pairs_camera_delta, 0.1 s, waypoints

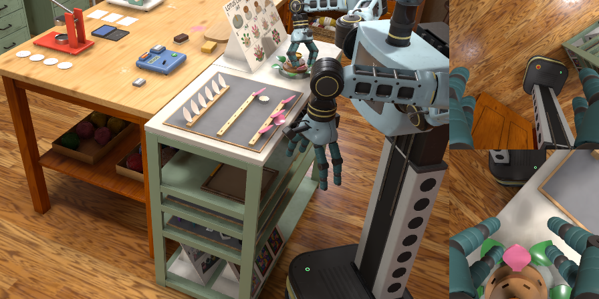R 315 -348 2132, 10 98 20, -96 14 -25, 49, tips 19 -33 131, 19 32 131, -19 33 131, -19 -32 131. L 198 35 1198, -3 81 59, -48 -53 70, 112, tips 19 66 131, 19 -66 131, -19 -66 131, -19 66 131. Base. Camera 1918, 3 -81 -59

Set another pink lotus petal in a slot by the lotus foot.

R: position x=-19 y=+35 z=-67 rotation rx=+2.1 ry=-13.6 rz=-9.0 grip=+1 thumb thumb_x=+0 thumb_y=-1 thumb_z=+0 index index_x=+0 index_y=+1 index_z=+0 middle middle_x=+0 middle_y=+1 middle_z=+0 ring ring_x=+0 ring_y=-1 ring_z=+0 | L: position x=-1 y=+1 z=+0 rotation rx=+0.0 ry=+0.3 rz=+0.1 | base forward=+0 left=+0 turn_left=+0.0
